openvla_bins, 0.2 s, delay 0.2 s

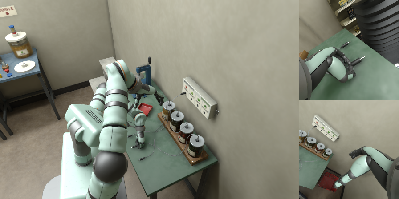R -7 18 840, 2 73 68, 97 -18 16, 81, tips 13 -10 103, 18 89 104, 3 90 105. L -77 316 1429, -25 79 56, -45 -60 66, 0, tips 15 -28 90, 16 -44 92, 6 -37 58. Base. Camera 1981, -2 -73 -68

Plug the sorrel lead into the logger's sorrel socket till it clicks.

128 128 128 128 128 128 255 128 128 128 128 128 128 128 128 128 129 114 115 132 154 141 0 128 128 128 128 128 128 128 128 128 128 128 128
